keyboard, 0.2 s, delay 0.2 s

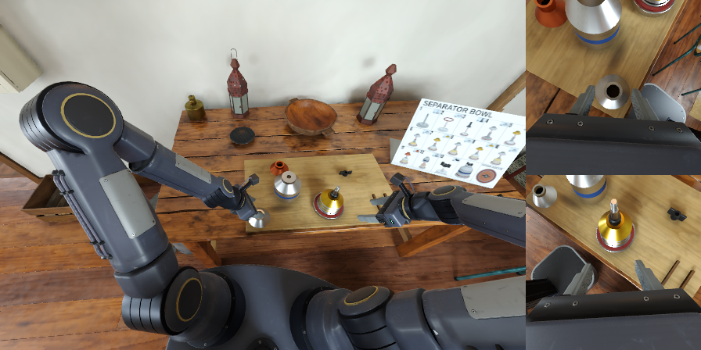R 343 592 295, -36 86 37, 72 0 70, 72. L -24 652 334, 44 86 24, 47 0 -88, 61. Base. Camera 754, 0 81 59, 100 0 0

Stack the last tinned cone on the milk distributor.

L> d5 f22 w3
